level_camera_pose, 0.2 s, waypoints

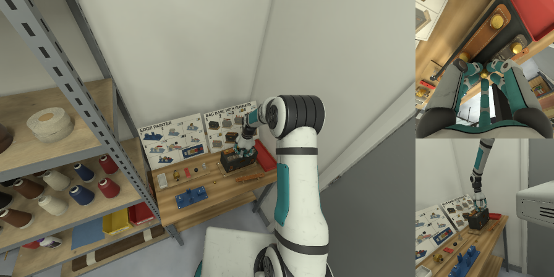R 207 786 589, 0 100 0, 23 0 -97, 24, tips 0 -20 146, 19 -6 146, 12 16 147, -12 17 147, -19 -7 146. Base. Camera 953, 0 75 67, 100 0 0
R552696397500600500523500403024t500500500i500500500m500500500r500500500l500500500 B500500500

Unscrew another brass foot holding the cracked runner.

R552696397500600500523499403017t500504500i496502500m497496500r503496500l504502500
